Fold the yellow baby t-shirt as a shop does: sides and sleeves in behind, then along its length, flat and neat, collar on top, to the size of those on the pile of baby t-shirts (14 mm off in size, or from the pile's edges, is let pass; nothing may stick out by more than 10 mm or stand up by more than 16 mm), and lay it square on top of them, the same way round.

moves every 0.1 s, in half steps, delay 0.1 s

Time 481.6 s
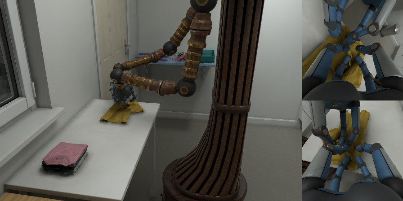C523 R447673674509552415437569535035t500471679i529500678m500526678r471500679e538600744 L461671664512579560512439578033t500527679i526500679m500474679r474500679e550621586

L504510501
L504508501
Rm496523506
Rm496524506 Lm500499500
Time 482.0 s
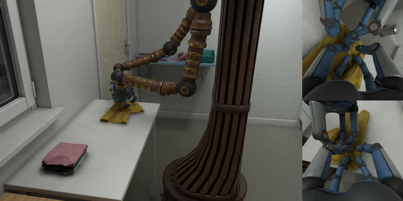C523 R447673674509552415437569535036t500471679i529500678m500527679r471500679e538600744 L462673664513579560512438578032t500527679i526500679m500475679r474500679e551621586

hold
Lm500498500
hold
Rm497524505 Lm500497501
hold
Rm497525506
Lt500502500i503500500m499494502r497500500
R502500500 L502494498500502502500t500508500i509500500m499487502r491500500
R502492500 L501488496499504506500t500508500m499485501
R500488500498502500500m496522504 L503484493499508506500m499486501
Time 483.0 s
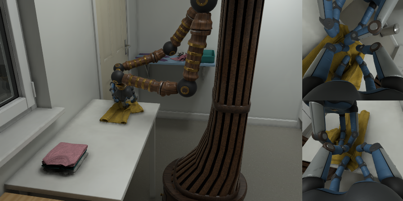C523 R447672674509552415437569535039t500471679i529500678m500530680r471500679e539601745 L462673664513579560513439578038t500530679i529500679m500472679r471500679e551622586

R502488502m496517503 L505482493499510506500m499490501
R504486501m497512502 L507478493497510509500
R505486503500502500500m498506501 L511478490498510511500
R505486503m499500500 L511478490498512511500m501504500
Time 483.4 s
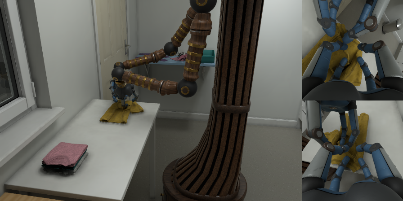C523 R447669674508551415437569535053t500471679i529500678m498544683r471500679e541601745 L463669663512581558521441578057t500535679i535500679m499458679r465500679e552622585

R507486503500504502500m499495500 L512478488498512511500m501506500
R509488505500504502500m501487498 L514478488498512512500m501506499
R511490504501506504500m502485497 L516482487498514512500
R513492504501506504500m503488497 L520484485496516513500
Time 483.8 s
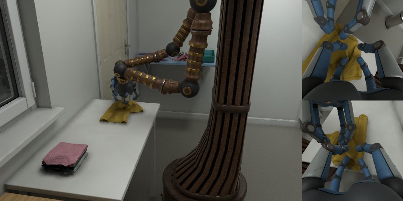C523 R448667676505552415437568537050t500471679i529500678m497541683r471500679e545603746 L465665661510583556533445576053t500535679i535500679m500463679r465500679e555622584

R514494502501506504500 L522486482496514513500m500501500
R515496504501506504500m501497499 L524488484498514512500
R516500501501506504500m500499499e530510499 L525490482498514512500
R520502501501506504500 L527492481496514513500
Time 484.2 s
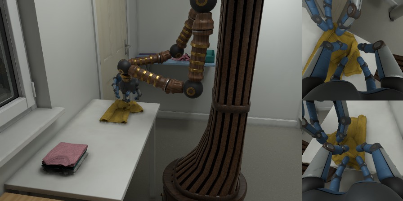C523 R450666677499552415437566541038t500471679i529500678m500529680r471500679e553606746 L469662657507585553547450573051t500535679i535500679m500464679r465500679e560622583

R522502501501508504500 L527494481496514511500
R522504501501508506500 L529498481498514511500
R520502499501508506500 L529500479498514511500
R518502497501506504500 L529502481498512511500
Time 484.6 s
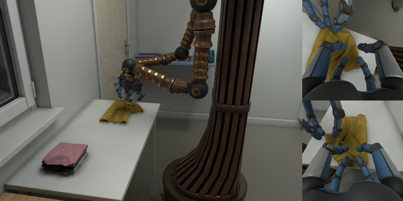C523 R454666677492553415437563545038t500471679i529500678m500529679r471500679e562610744 L475660653505587550559457569051t500535679i535500679m500464679r465500679e566622581

R515504496502506502500 L529504481498512511500
R514506496502506502500 L528504483497510509500
R511506494501504504500 L524504486497508509500
R510508496501504504500 L522504486499508506500
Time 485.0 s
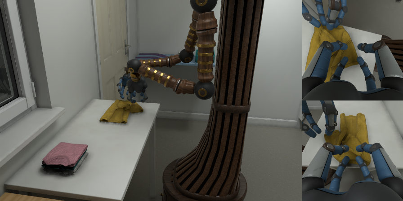C523 R457667677487553416438561549038t500471679i529500678m500529679r471500679e570614739 L481661649502588548568463564051t500535679i535500679m500465679r465500679e574622578

R508506497500504502500 L518504487499506504500
R506504497 L511502492
hold
hold
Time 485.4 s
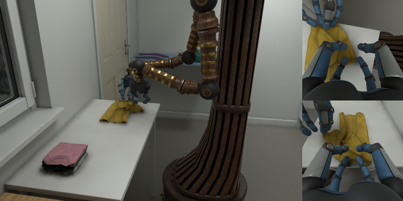C523 R459669676483553417438560551038t500471679i529500678m500529679r471500679e573615736 L485662647501588547572467561051t500535679i535500679m500465679r465500679e578622576

hold
R500502500 L506504499t500501500i501500500m500499500r499500500
R498504500 L510510498
R498508498 L508518499i501500500r499500500
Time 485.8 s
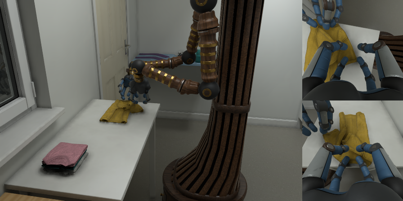C523 R458669677484553417438560550038t500471679i529500678m500529679r471500679e573615736 L485663647501588547572467561051t500535679i535500679m500464679r465500679e579622576

R502510498 L504522497
R502512498 L500526498
R502512500 L500528498
R502510500 L502526500
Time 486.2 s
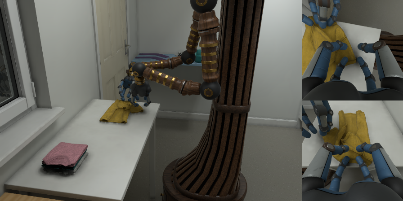C523 R458672677484553417438560550038t500471679i529500678m500529679r471500679e572615736 L486667647501588547572466561053t500536679i536500679m500464679r464500679e580621576

R502508500 L502522500
R502506498 L502518498
R502506498 L502514498
L502510498
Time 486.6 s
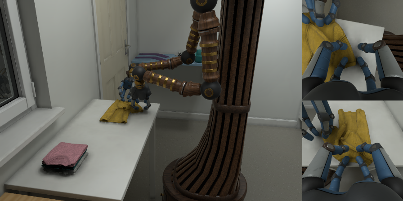C523 R458674677484553417438560550037t500471679i529500678m501528679r472499679e572615736 L486673647501588547572466561053t500536679i536500679m500464679r464500679e581621575

Rm498502501r498502500 L502508498
Rm497503501
Rr497503501
Rm497504501r496503501 L502500500
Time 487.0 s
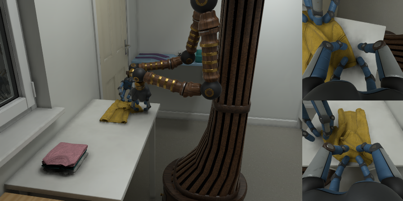C523 R458674677483553417438560551036t500471679i529500678m502527678r473498678e571615736 L486675647501588547572467561052t500536679i536500679m501465678r464500679e581621575

Rr496504501 Lm499499501
Rm496505501
Rm496505502r495504502
Rr495504502 Lm499498501
Rm496505502r495504502
Rm496505502r495505502 Lm498498501
hold
Rm496506502 L500502500t500498500i498500500m499501501r502500500
L500502498t500496498i495500498m499504498r505500498
Rr495505502 L497502496t500497500i498500500m499501500r502500500
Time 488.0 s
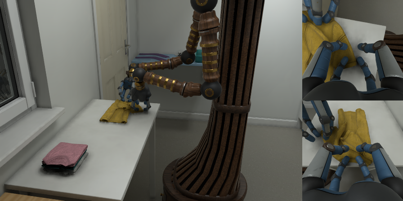C523 R458674677483553417438560551037t500471679i529500678m501528679r472499679e571615736 L486675647501588547572467561049t500535679i535500679m501466679r465500679e581621575

L497502496t500499500i499500500m499501500r501500500
Rm496506502 L497502496t500496498i494500498m500506498r506500498
L497502494t500496500i496500500m500502501r503500500
Rm495506502 L495502495i497500501m500501502r503500501
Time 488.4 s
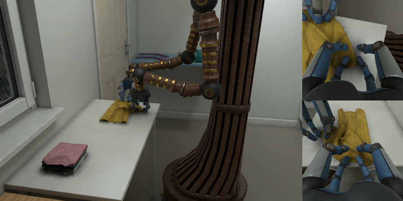C523 R458673677484553417438560551037t500471679i529500678m500528679r472499679e571615736 L485675646501588547572467561040t500530677i530500677m500471677r470500677e581621575

Rr495505501 L495500497t500498501i498500501m500501502
L495500497t500496501i496500501m500502502r503500501
L495502495t500496500i495500500m500503501r504499500
Rr495506501 L497502494t500495500i495500500m500503501r504499500
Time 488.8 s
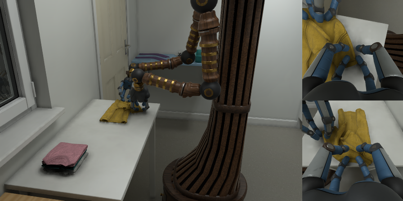C523 R458673677483553417438560551037t500471679i529500678m500528679r472500679e571615736 L484675646501588547572467561031t500526679i527500679m500475678r473501679e580621576

L497502496t500495500i495500500m499503501r504499501
Rr495506502 L497502496t500495500i495500500m499503501r504500501
L497502494t500496500i495500500m499503501r504499500
L497504494t500498499i497500499m500502499r503499499
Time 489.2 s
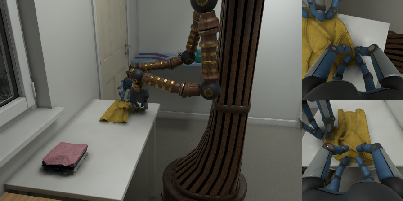C523 R458673677483553417438560551037t500471679i529500678m500528679r471500679e572615736 L483676645501588547572467561020t500520679i521500679m500481679r478501679e580621576

L495504497t500494497i491500496m500508496r509499496
L495502497t500490495i485500492m499513493r514499493
Rm495506501 Lt500488494i483500490m499516491r517500491
Rr495506501 L502500498
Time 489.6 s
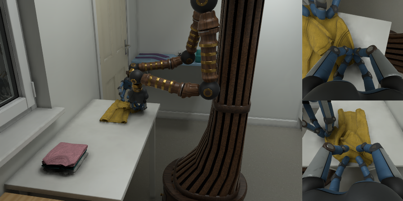C523 R458673677484553417438560551037t500471679i529500678m500528679r471500679e571615736 L482676644501588547572467561005t500513676i513500676m501489675r487501676e579622576

hold
hold
Li487501493
hold
hold
hold
Rm495506502
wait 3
Rm495506503
Rr494505502
hold
hold
L500490502500502498500
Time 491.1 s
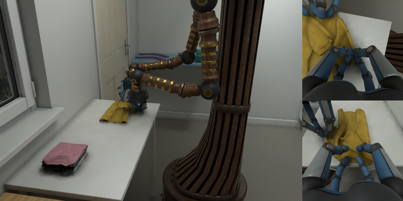C523 R458673677483553417438560551038t500471679i529500678m500529680r471500679e572615736 L482677644501588547572467561004t500513676i512499676m502489675r488502675e579621576

Rm496506501 L501480504
L503476506500504498500
Rr495506502 L503476506500504498500
L501476506500504498500
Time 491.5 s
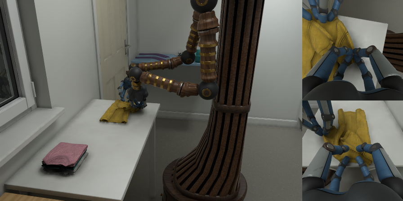C523 R458673677483553417438560551038t500471679i529500678m500529679r471500679e572615736 L482673645503588546572466560004t500513676i512499676m502489675r488502675e577622577

L499476506502506498500
L499478506502506498500
L497478507499506496500
L495476507499510496500
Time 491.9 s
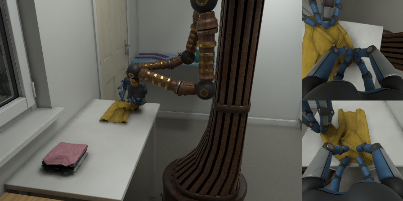C523 R458673677484553417438560551038t500471679i529500678m500529679r471500679e571615736 L482668646507588547574464557004t500513676i512499676m502489675r488502675e574622578

Rr495505501 L491474507499512496500
L489476510497512496500
L485478510497512496500
Rm496506501r495505501 L483480511497512496500
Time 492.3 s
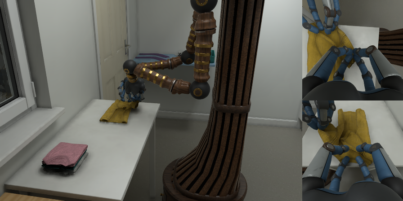C523 R458673677484553417438560551038t500471679i529500678m500529679r471500679e571615736 L480663649513589545578463551004t500513676i512499676m502489675r488502675e567622580

L481482509498514498500
Rm496506502 L481486509500514498500
L479490509499514496500
L477492510499514496500
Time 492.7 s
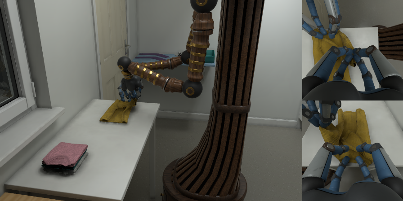C523 R458673677484553417438560551037t500471679i529500678m500529678r471500679e572615736 L476659651519589542582462543004t500513676i512499676m502489675r488502675e558622584

Rr495505502 L474492512500514498500
L472494513498514498500
L469496511498516498500
L469496511500516498500
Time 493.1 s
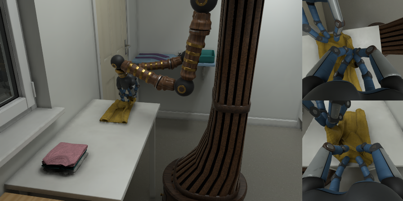C523 R458673677484553417438560551038t500471679i529500678m500529679r471500679e572615736 L470658653525589538585461534004t500513676i512499676m501489675r488502675e547621588

L471498511500514498500
L471502509500514498500
L473504506500514498500
L473508506498514498500
